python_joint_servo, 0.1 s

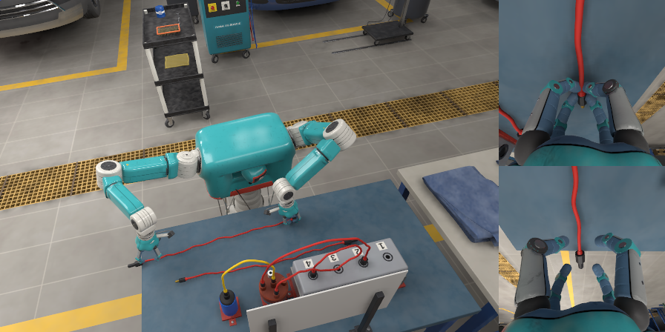R joints 103 105 -87 114 -81 94 -104, 392 -490 62, 2 -19 -98, 68 -72 15, 54, tips 0 -34 123, 34 0 123, 0 34 123, -33 0 123. L joints 134 40 -111 113 -59 66 -55, 385 96 12, 0 15 -99, -72 -68 -11, 11, tips 0 9 120, 10 0 120, 0 -15 122, -15 0 121. Torso joints 256. Base. Camera 1148 -230 1213, -68 15 -72, 28 96 -6
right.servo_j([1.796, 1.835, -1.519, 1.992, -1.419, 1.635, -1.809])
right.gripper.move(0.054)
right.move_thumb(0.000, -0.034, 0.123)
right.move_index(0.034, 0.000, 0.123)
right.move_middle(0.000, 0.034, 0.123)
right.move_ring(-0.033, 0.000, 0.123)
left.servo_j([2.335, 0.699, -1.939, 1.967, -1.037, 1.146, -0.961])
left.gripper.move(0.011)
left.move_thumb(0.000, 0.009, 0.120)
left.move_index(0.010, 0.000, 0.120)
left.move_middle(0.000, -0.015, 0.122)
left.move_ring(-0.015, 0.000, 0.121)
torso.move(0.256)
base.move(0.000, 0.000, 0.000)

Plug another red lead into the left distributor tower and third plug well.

right.servo_j([1.796, 1.836, -1.519, 1.993, -1.419, 1.634, -1.808])
left.servo_j([2.350, 0.718, -1.925, 1.964, -1.019, 1.171, -0.975])
left.gripper.move(0.000)
left.move_thumb(0.000, -0.016, 0.101)
left.move_index(-0.024, 0.000, 0.089)
left.move_middle(0.000, 0.025, 0.086)
left.move_ring(0.024, 0.000, 0.087)
